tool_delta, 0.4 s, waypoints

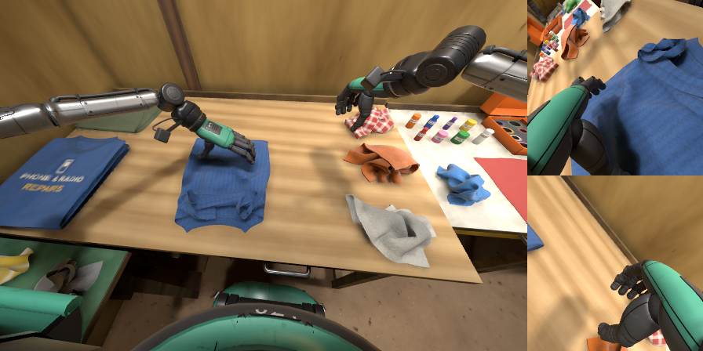R 222 291 408, -2 99 10, -29 -10 95, 52, tips 15 13 124, 21 80 125, 4 80 125, -13 81 121, -28 82 109. L -123 414 366, 1 100 0, -99 1 13, 96, tips 15 36 107, 21 -130 107, 4 -130 108, -13 -131 105, -31 -125 83. Base. Head 6 46. Camera 1282, -1 80 60, 100 1 0

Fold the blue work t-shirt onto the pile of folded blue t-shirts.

R500500500t500500500i500500500m500500500r500500500l500499500 L475534481500500447500t500500500i500500500m500500500r500500499l500500500 B500500500
